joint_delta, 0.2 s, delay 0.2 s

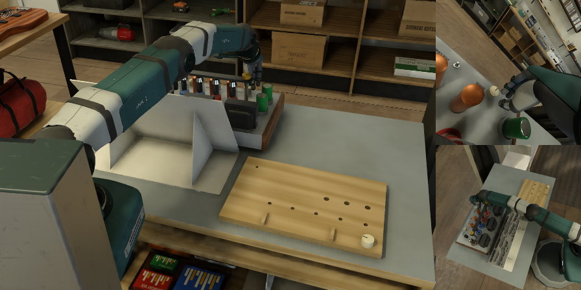R joints 20 77 31 33 -8, 817 -268 106, -1 -9 -100, 97 -24 1, 11, tips 15 33 125, 24 59 126, 7 60 125. Torso joints 668. Base. Camera -436 -345 767, 80 13 -59, 14 -99 -3

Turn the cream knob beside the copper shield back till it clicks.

R509530462518576489t500508500i500491500m500491500 B500500500
